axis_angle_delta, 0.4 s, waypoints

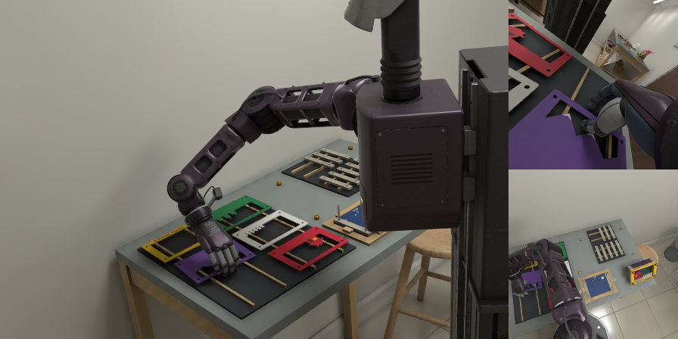R 422 -188 21, -12 0 -99, -63 77 7, 21, tips 13 23 104, 18 56 105, 3 56 105, -10 56 102, -23 58 92. Base. Camera 162 1047 834, 13 -90 -42, -99 -9 -11

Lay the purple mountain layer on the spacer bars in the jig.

position: 0.0 0.0 0.0; gripper: 1.1; thumb: 0.0 0.5 0.0; index: 0.0 -0.5 0.0; middle: 0.0 -0.5 0.0; ring: 0.0 -0.6 0.0; little: 0.0 -0.5 0.0
